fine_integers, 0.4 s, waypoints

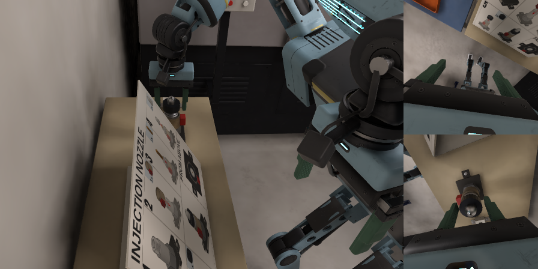R 453 -358 112, -1 0 -100, 96 -29 -1, 59. L 397 171 311, 0 0 -100, 0 -100 0, 110. Base. Camera 663 355 636, -30 -70 -64, -94 34 7
45315,-35759,11178,-25201,-18704,125,5930,39742,17107,31061,31404,20,-7,11000,0,0,0

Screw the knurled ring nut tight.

45301,-35704,11169,-22324,-22004,83,5930,39724,17088,31074,31405,21,-3,11000,-4,-19,-3
